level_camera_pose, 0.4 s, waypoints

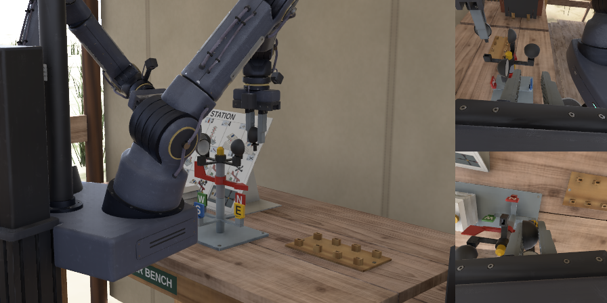R 72 283 1647, 0 100 0, 83 0 -57, 20. L -141 246 1689, 60 42 -68, -75 0 -66, 31. Base. Camera 533, 0 19 98, 100 0 0
R518571662500600500583500443020 L465562672560542432425500434031 B500500500

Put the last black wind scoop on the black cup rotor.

R507570669500600499568500427000
